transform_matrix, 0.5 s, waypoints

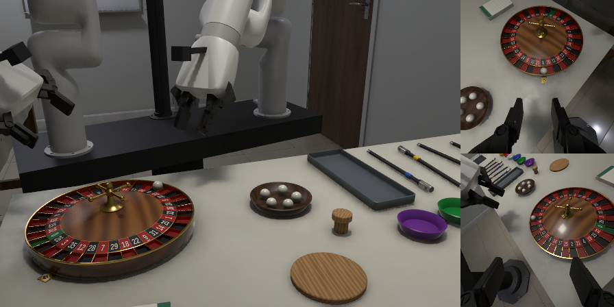R 470 -402 944, 44 64 -63, 63 -72 -29, 89. L 528 -162 925, 32 -52 -79, -86 -50 -2, 41. Camera 1216 -461 1155, -82 44 -37, 48 88 -2
right matrix: 0.643 0.627 0.440 0.470 0.266 -0.722 0.639 -0.402 0.718 -0.294 -0.631 0.944; gripper: 0.089
left matrix: 0.385 -0.865 0.323 0.528 -0.693 -0.502 -0.518 -0.162 0.610 -0.025 -0.792 0.925; gripper: 0.041

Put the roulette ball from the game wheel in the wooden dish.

right matrix: 0.643 0.627 0.439 0.470 0.266 -0.721 0.640 -0.402 0.718 -0.295 -0.630 0.944
left matrix: 0.413 -0.846 0.337 0.556 -0.658 -0.533 -0.532 -0.238 0.630 -0.002 -0.776 0.897
